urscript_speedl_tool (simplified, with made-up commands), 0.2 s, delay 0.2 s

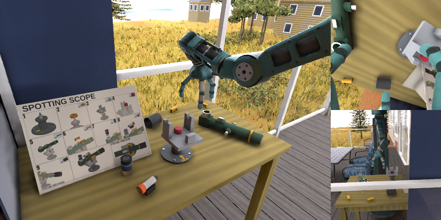R 151 371 838, -2 100 -2, -87 -3 -49, 134, tips 0 -76 152, 65 37 153, -65 37 153. Base. Camera 589, 2 46 89, 100 -4 0

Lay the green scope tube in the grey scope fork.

speedl(in_tool([0.060, -0.198, 0.105, 0.11, -0.08, -0.36]), a=5)
rq_move(18)
set_thumb([0.000, 0.000, 0.000])
set_index([0.000, 0.000, 0.000])
set_middle([0.000, 0.000, 0.000])
set_base([0.000, 0.000, 0.00])
